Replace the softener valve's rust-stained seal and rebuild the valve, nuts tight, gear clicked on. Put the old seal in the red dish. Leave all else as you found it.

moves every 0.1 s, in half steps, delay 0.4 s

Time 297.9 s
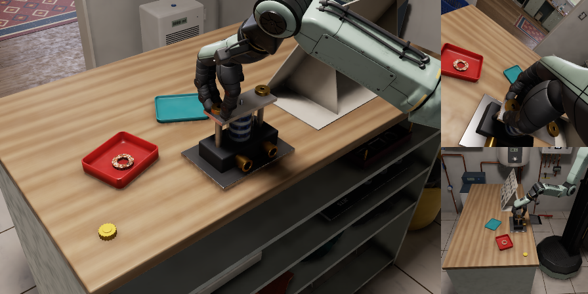C538 R503620435499600500449500586020t521536648i531574649m509576650r487551567e600585381

R504498503498580498500t501516495i499494498m499492497r500501500
R504498501498562498500t500505499i500499500m500498500r500501500
R504498501498540498500t500499500i500501500m500501500r500499500
R506498501498518498500r500499500
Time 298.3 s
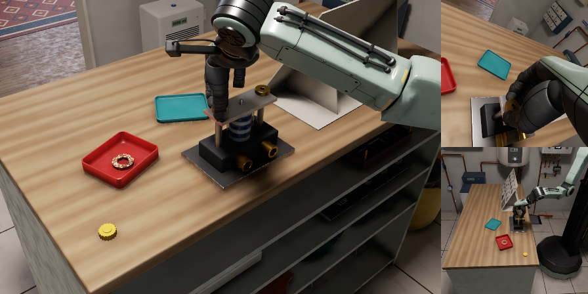C538 R502620435499600501502500600020t521536649i531574649m509576650r487551567e588581382

Ri500501500m500501500
Rt500501500i500502500m500502500
Rt499499499i500504500m500504500
Rt499498499i500504500
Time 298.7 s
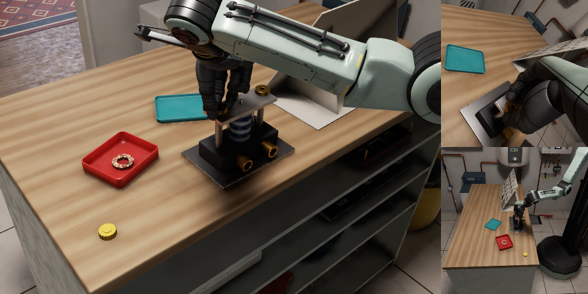C538 R502620435499600501545499589022t520535649i531574650m508576650r487552567e575574384

R500500500500492500500
R500500500500478500500m500501500
R500500498500456500500
R500500498500432500500t500501500r500500502
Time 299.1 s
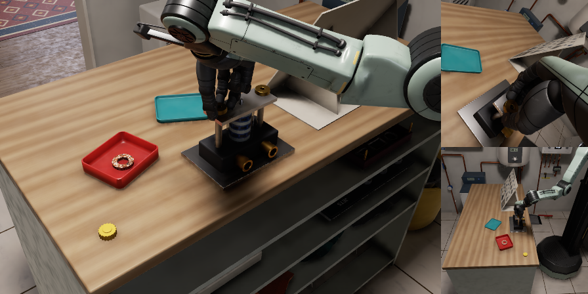C538 R503620435500600500549500587027t521532649i531577649m509579650r487551567e574573385

R502500500500420502500i500501500r500499506
R502500500500420502500t499501500r500497507
R502500500500422502500i499501500r500498508
R500502500500426502500r500499506
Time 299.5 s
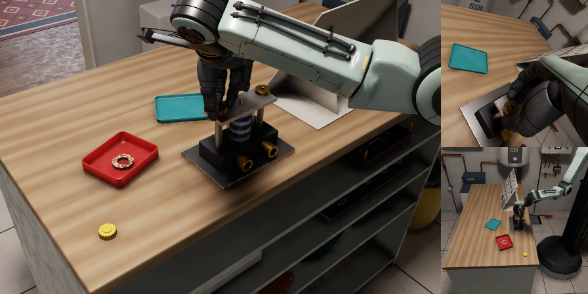C538 R503620435500600500533500594031t520530648i531580650m509581650r487551567e579576383

R500502500500432502500
R500500500500434502500r500501502
R500500500500434502500
R500500500500436502500r500500501
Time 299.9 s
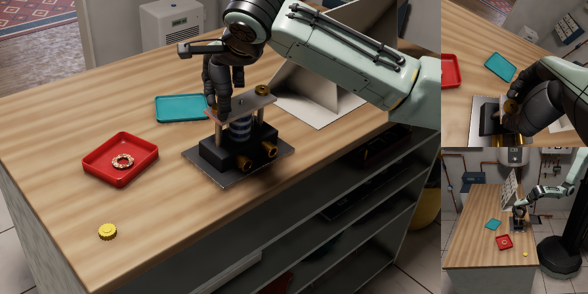C538 R503620435500600500474500596031t520531648i531580650m509581650r487548575e594583381

R500500502500436502500
R500500502500436502500
R500500500498436502500
R500500500498436500500
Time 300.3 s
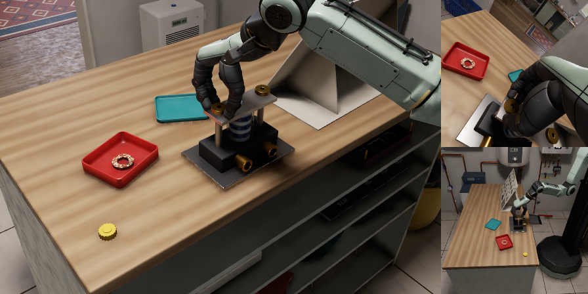C538 R503620435501600500430500571031t520531648i530581650m509581650r487549579e603585382

R500500502498436500500
R502500500498432500500
R500500500498430500500
R500500502498426500500
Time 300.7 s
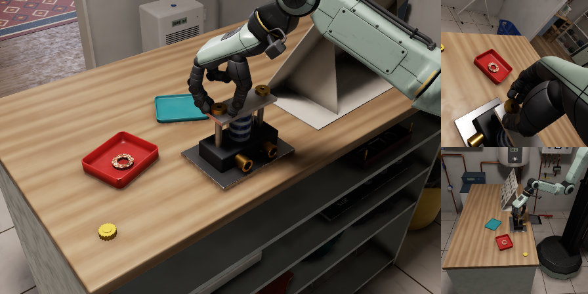C538 R503620435500600500404500529031t520531648i530581650m509581650r487548580e603585386

R500500502498420500500
R500500502498418500500t500501500i500499500m500497500
R500500500498416500500t500505500i500495500m500495500
R500498500498418500500t500508500i500492500m500495500
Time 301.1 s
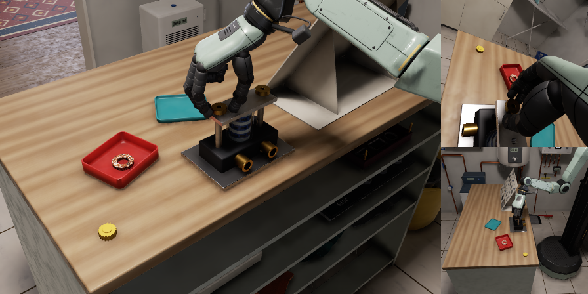C538 R503620435500600501402500479031t520531648i530581650m509581650r487548580e597582394

R500498500498436498500t499503501i500496501m499500500
R500500498498462498500t499499500i500501500m500498499
R500500498498494498500t500507498i499497499m500494498r500500498
R500500500498524500500t501516495i499493497m500491497r500500496
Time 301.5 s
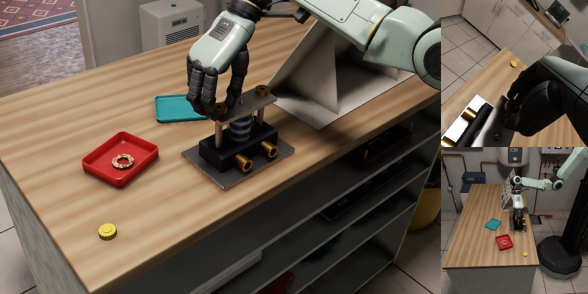C538 R503620435499600501433500426027t520533648i530579650m508579650r487548580e585573406

R500500500500554500500t501522493i499490497m499489496
R500500500500576500500i499492497r500500496
R500500500500584500500t501521493i499491497m499488495r500500497
R500500500500584500500r500500497
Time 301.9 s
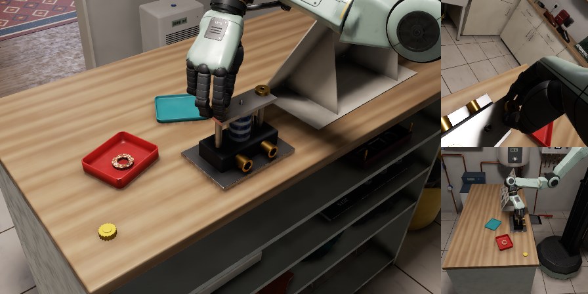C538 R503620435500600500458500409023t520535649i530576650m508577650r487548579e578567411

R500500500502580500500m500488496r500501497
R500500500502574502500
R500498500502572502500r500501497
R500500500500570500500
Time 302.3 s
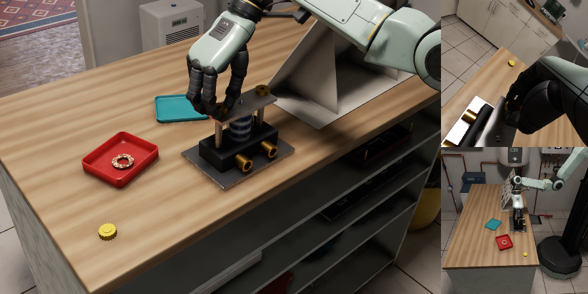C538 R503620435500600499419500442020t520537648i531574649m508577650r487548574e589576403

R500500502500566500500r500501497
R500500502502562500500
R500500500502562500500
R500498502500564500500r500502499
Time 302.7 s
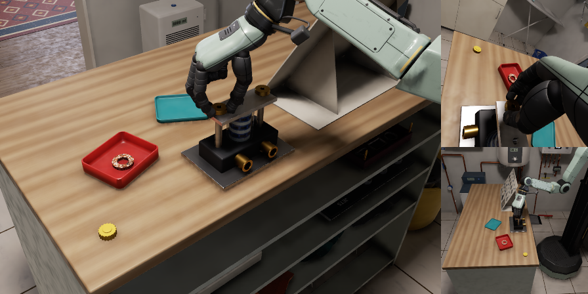C538 R503620435500600500400500496020t520537648i531574649m508577650r487549571e600583391

R502500502500564500500
R502500502500564498500
R502500502500566498500
R502500502500566500500
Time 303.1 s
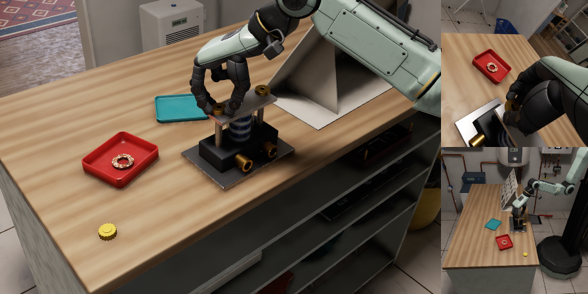C538 R503620435499600500410499544020t520537648i531574649m508576650r487550568e604586384

R502498502500566500500
R502500502500570498500
R502500502500576498500
R502500502498580498500
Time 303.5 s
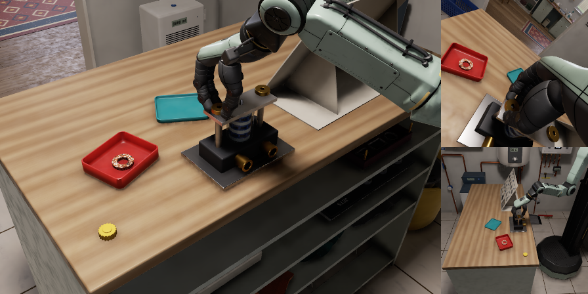C538 R503620435499600500442500581020t521537648i531574649m508576650r487552567e601585381

R502500502498584498500
R504498503498576498500t500512497i499496499m500494498
R504498501500554498500t500501500i500499500m500499500
R504498501500526500500t501500500i500501500m500501500
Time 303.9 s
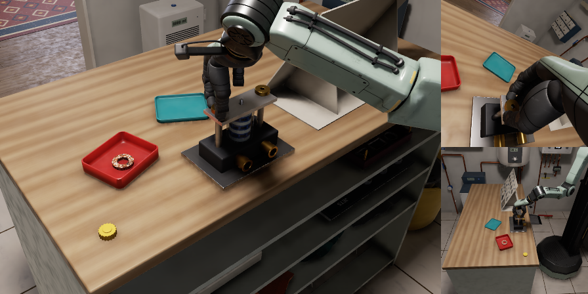C538 R503620435499600501484499599020t521536648i531574649m508576650r487552567e591582381

R504498501498494500500t500500499i500501500
R502500500498464500500i500502500m500501500
R502502500498436500500t500501500i500502500m500502500
R502500498500420500500t499499500i500503500m500504500
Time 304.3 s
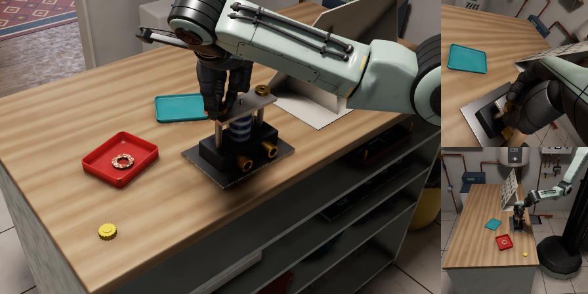C538 R503620435500600501544499590021t520535649i531574649m509576650r487552567e576575384

R502500498500418500500m500503500
R502500500500420500500
R500500500500424502500
R500500500500428502500r500500501
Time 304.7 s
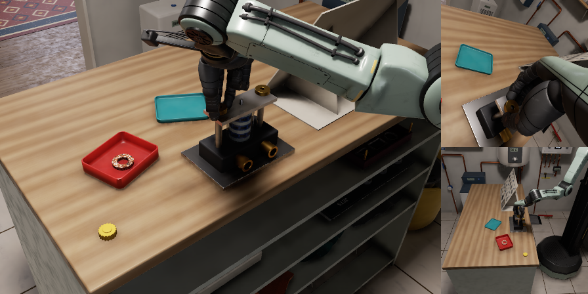C538 R503620435500600500530500595025t521533648i531576649m509577650r487552567e582578383

R500500500500432502500i500501500m500501500r500498505
R500500500500434502500i500502500r500496508
R500500500500434502500r500497508
R498500500499434504500r500499506
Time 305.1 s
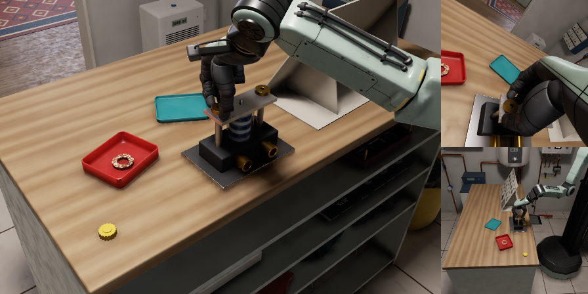C538 R503620435501600500464500593029t520532648i531578649m509580650r487552567e597584381

R498500500500434502500i500501501
R500500500498436502500r500500502
R500500500498436502500t499499500
R500498500500434502500
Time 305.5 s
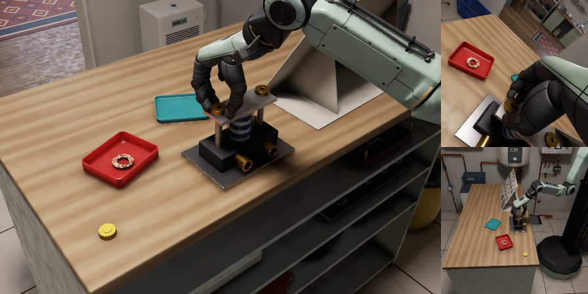C538 R503620435501600500427501569030t520532648i531580649m509581650r487549574e603585383

R500500500498432500500
R500500502498430500500
R500500502498426500500r500500501
R498500500498422500500
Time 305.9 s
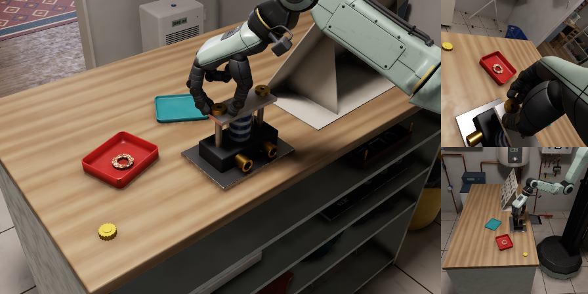C538 R503620435500600500402500520030t520532648i531581650m509581650r487548578e603585387

R498500500498418500500t500501501i500497500m500498500
R500500500498416500500t500504501i500494500m500495500
R500500502498416500500t499504500i500494500
R498500500498432500500t499505500i499494500m500498500
